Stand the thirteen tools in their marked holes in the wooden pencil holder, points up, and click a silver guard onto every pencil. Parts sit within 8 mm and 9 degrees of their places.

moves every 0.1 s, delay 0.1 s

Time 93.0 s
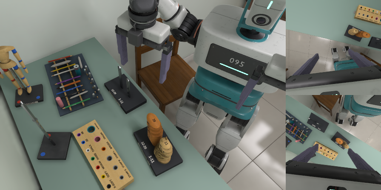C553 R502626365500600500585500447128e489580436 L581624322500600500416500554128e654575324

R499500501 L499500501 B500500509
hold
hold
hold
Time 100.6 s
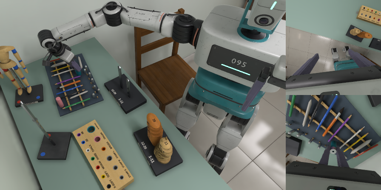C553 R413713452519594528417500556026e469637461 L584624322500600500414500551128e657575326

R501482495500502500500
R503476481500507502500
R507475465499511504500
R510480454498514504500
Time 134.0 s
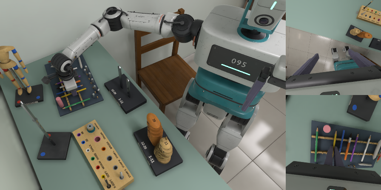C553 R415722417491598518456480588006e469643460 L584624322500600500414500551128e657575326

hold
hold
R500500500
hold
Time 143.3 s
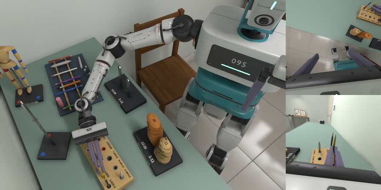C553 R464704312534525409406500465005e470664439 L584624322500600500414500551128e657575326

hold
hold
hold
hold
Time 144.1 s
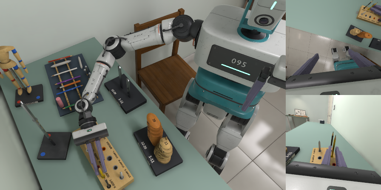C553 R464705312534525409406500465016e470664438 L584624322500600500414500551128e657575326

hold
hold
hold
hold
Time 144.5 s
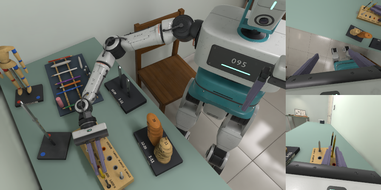C553 R464705312534525409406500465016e470664438 L584624322500600500414500551128e657575326

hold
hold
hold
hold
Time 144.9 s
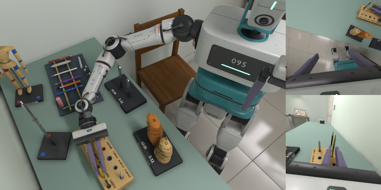C553 R464705312534525409406500465016e470664438 L584624322500600500414500551128e657575326

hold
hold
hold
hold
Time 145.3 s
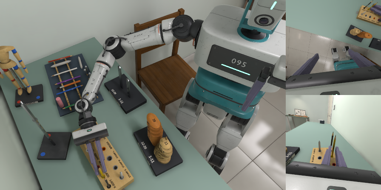C553 R464705312534525409406500465016e470664438 L584624322500600500414500551128e657575326

R498494506
R494489514501500500500
R486486525506500502500
R479488533511500504500
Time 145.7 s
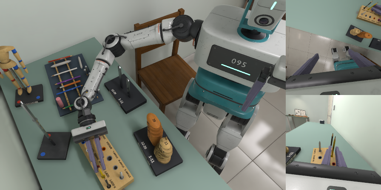C553 R462702315534526409406501465016e469662441 L584624322500600500414500551128e657575326

R474492537515500506500
R473499538517499506504
R472504539517500506500
R473507539518500506500
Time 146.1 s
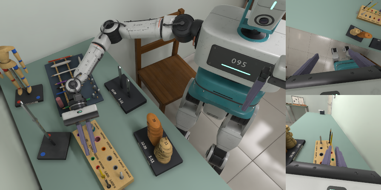C553 R452699330531546417406500465016e467650450 L584624322500600500414500551128e657575326

R475507540518500507500
R476507541518500507500
R477508543518499507500
R478508544517499506500
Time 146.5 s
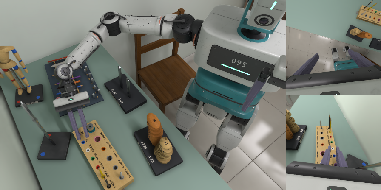C553 R441702348525569432406500466020e467644454 L584624322500600500414500551128e657575326

R479508545517500506500
R480507546518500507500
R481507547518500507500
R481506548518500506500
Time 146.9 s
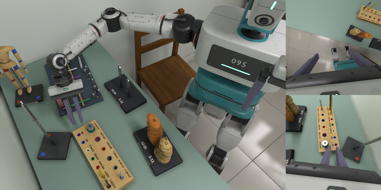C553 R432705368518587453406500465020e468641457 L584624322500600500414500551128e657575326

R482505548518500506500
R483505549518500507500
R485505550518500507500
R486504550518500506500
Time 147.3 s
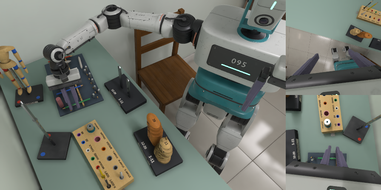C553 R423708389508597478406500466020e469639459 L584624322500600500414500551128e657575326

R487503550518499506500
R487502551517499507500
R489501551517500507500
R491500552518500506500
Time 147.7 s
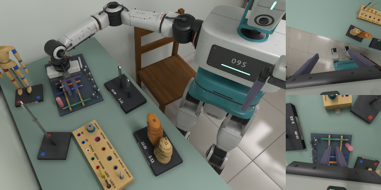C553 R418709411499600504406500465020e470638463 L584624322500600500414500551128e657575326

R492500551518500506500
R493500551518500507500
R495500550518500507500
R496500550518500506500
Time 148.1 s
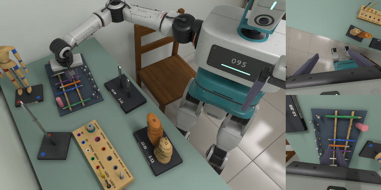C553 R414709434489595530406500465020e473637468 L584624322500600500414500551128e657575326

R497500550518500506500
R499501549517500507500
R500503547516500506500
R501505543515500505500e504500508
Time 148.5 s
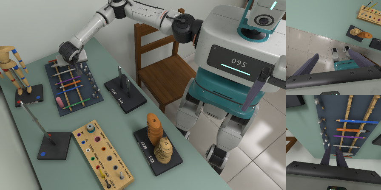C553 R413709456480582554406500465020e475634473 L584624322500600500414500551128e657575326

R501508529511500504500
R500508515505500502500
R500505506502500501500
hold
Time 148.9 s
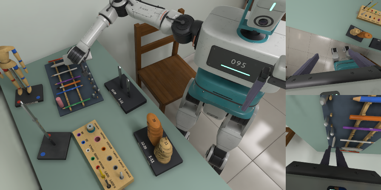C553 R413712469475571566406500465020e477634475 L584624322500600500414500551128e656575326

hold
hold
R500505501
R500510502500501499500
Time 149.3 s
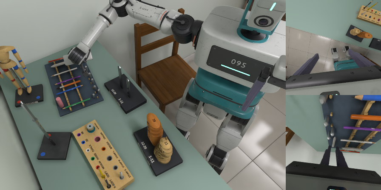C553 R413712470475570566406500465020e477634475 L584624322500600500414500551128e656575326

R499514504
R498515504
R499514503
R499511503
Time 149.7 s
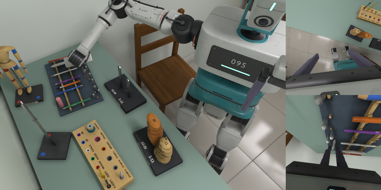C553 R412718471476571567406501466020e475636474 L584624322500600500414500551128e656575326

R499508503
R500505501
hold
hold
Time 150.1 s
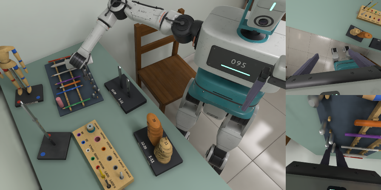C553 R412722472476571567406501466020e475636473 L584624322500600500414500551128e656575326

R500500500500500500495
hold
hold
R500500500500500500495
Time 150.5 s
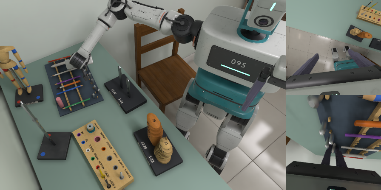C553 R412722472476571567406501466015e475636473 L584624322500600500414500551128e656575326

R500500500500500500495
R500500500500500500496
hold
hold
R500500500500500500497
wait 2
R500491499
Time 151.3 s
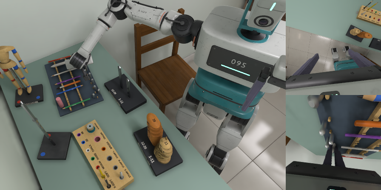C553 R412722472476571567406501466010e475636473 L584624322500600500414500551128e656575326

R500481495499499500500
R500474483495499501500
R500471470491499502500
R501472459488498503500
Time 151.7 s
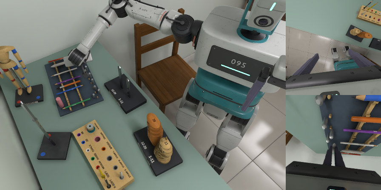C553 R412715469475573564406499465010e476635475 L584624322500600500414500551128e656575326

R502475453486497503500
R504479450485498502500
R505482448485498501500
R507485446484498501500
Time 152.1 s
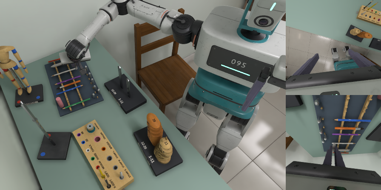C553 R413703449470583547408488463010e477633476 L584624322500600500414500551128e656575326

R509486446484499500500
R511487446483499499500
R513488446483499499500
R515489446483500499500
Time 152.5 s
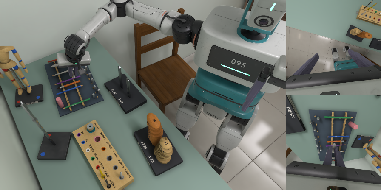C553 R417697425469592525409478465010e476634474 L584624322500600500414500551128e656575326

R517491447483500498500
R519492447484500497500
R520492447484500496500
R522494447484500495500
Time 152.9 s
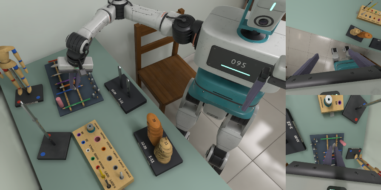C553 R424693402471596501408473471010e473636469 L584624322500600500414500551128e656575326

R524495448483500495500e496499491
R525496449484500495500e496498491
R526497449484501494500e495499490 Le501499499
R528498450484501493500
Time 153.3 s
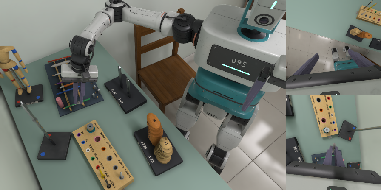C553 R435690379478595478406473478010e471636465 L584624322500600500414500551128e657574326

R529498451485500493500
R530500452486500492500
R532501452486501492500
R533502454486501492500
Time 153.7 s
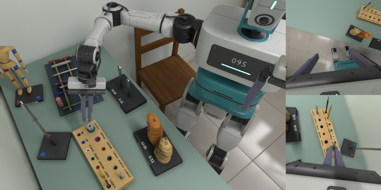C553 R447690357488590458403480485010e469637459 L584624322500600500414500551128e657574326

R533504455486501491500
R533506456487500491500e496506486
R534508458487500491500e496505482
R532510461488500492500
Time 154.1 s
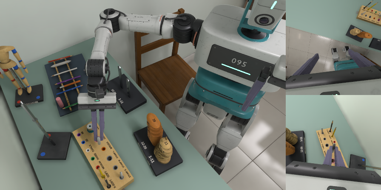C553 R462691337499581441401490489010e467640452 L584624322500600500414500551128e657574326

R528512467490500493500
R519513479494500495500
R510511490497500497500
R503506496
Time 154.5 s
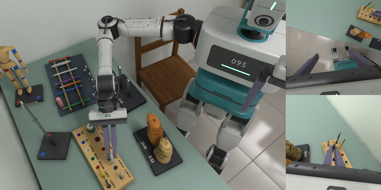C553 R474696323506572430401499490010e466644445 L584624322500600500414500551128e657575326

hold
hold
hold
R500503500
R500506500500500499500
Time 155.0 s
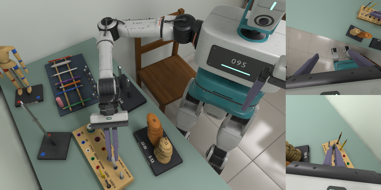C553 R474698322507571430401500490010e466645444 L584624322500600500414500551128e657575326

R500508500
R500508500
R500510500
R500512500
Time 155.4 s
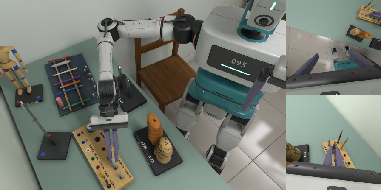C553 R474701322508571430401501490010e466646444 L584624322500600500414500551128e657575326

R500513500
R500513500
R500512500
R500509500500500500510
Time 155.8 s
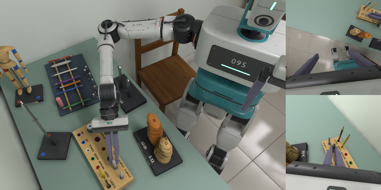C553 R474706322508571430401501490010e466648444 L584624322500600500414500551128e657575326

hold
hold
hold
hold
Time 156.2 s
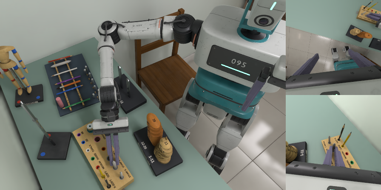C553 R475709322508571430401501490013e466648443 L584624322500600500414500551128e657575326

hold
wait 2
R499494507
R496488516501501500500
R488483526501504500500
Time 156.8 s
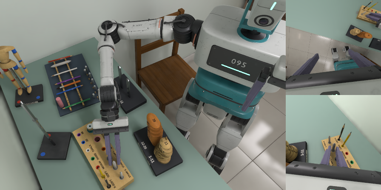C553 R474708323508571430401501490020e466648445 L584624322500600500414500551128e657575326

R479483534501507499500
R472486540502509499500
R469490542502510499504
R467492542502511498500
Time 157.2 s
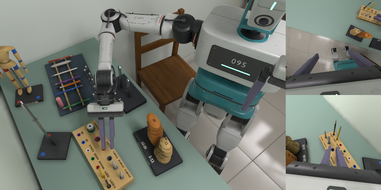C553 R466701337501572431400502500020e469642458 L584624322500600500414500551128e657575326

R466495543503512498500
R466497544503512499500
R466498544503512499500
R466498544503512499500
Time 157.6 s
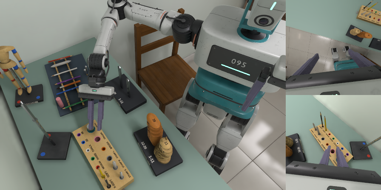C553 R451698356491574434402503517024e475635473 L584624322500600500414500551128e657575326

R467499545503512499500
R468500545503512499500e516491520
R469501546503512499500e515494517
R469501546502512499500
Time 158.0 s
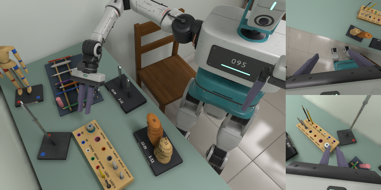C553 R437698376481577440406504535024e482630483 L584624322500600500414500551128e657575326

R470502547502512499500
R471502547503511499500
R471503547503511499500
R471504548503512499500e510498509
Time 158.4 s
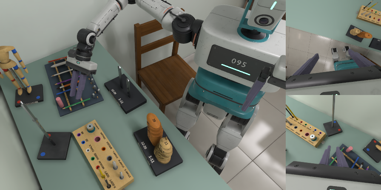C553 R424698396472580446414504551024e489626489 L584624322500600500414500551128e657575326

R472504549503512499500
R474503549502511499500
R474504549502511499500
R474505549503512499500
